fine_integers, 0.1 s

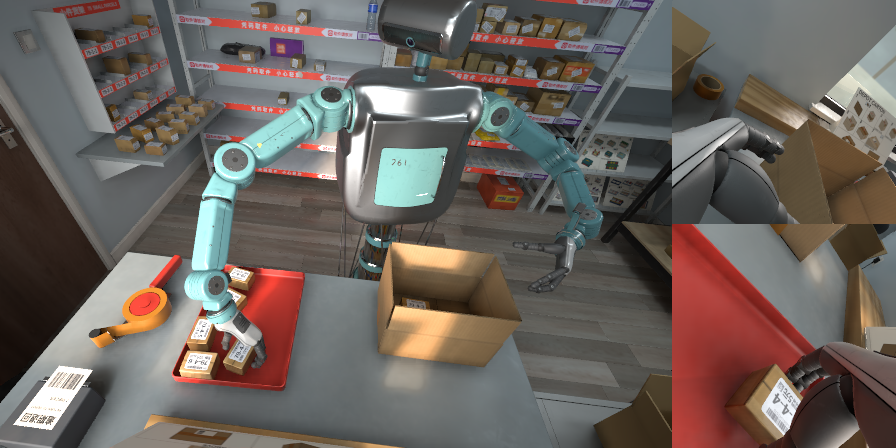R 474 -493 33, 11 -25 -96, 44 88 -17, 70, tips 15 4 125, 21 89 126, 4 89 126. L 413 238 228, -14 -96 -26, -96 6 27, 96, tips 15 12 123, 21 -106 124, 4 -106 126. Base. Camera 864 -359 797, -74 15 -66, 14 99 6
47442,-49334,3303,6551,28873,-3245,6966,1545,434,12476,2121,8910,12603,427,8890,12557,41271,23811,22836,14411,-12488,7930,9600,1499,1177,12315,2124,-10574,12421,418,-10615,12554,0,0,0

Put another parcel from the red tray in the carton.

47415,-49324,3330,6547,28869,-3263,6818,1545,534,12476,2128,8932,12605,427,8590,12557,41263,23820,22821,14409,-12487,7930,9600,1510,1184,12330,2114,-10530,12445,423,-10635,12551,2,14,0
